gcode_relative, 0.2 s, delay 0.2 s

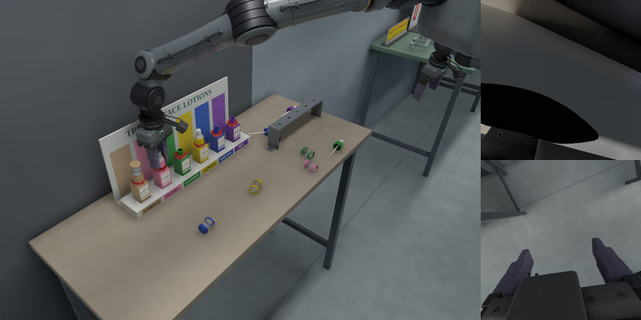R 300 -238 933, 19 -6 -98, 25 -96 11, 94. L 265 792 936, 1 0 -100, 63 -77 1, 29. Base. Camera -647 919 1611, 73 -31 -60, -39 -92 0

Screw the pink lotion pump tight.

T2 G91 G1 X-0.3 Y0.4 Z-1.1 A0.0 B-0.3 C-24.5 S16.6
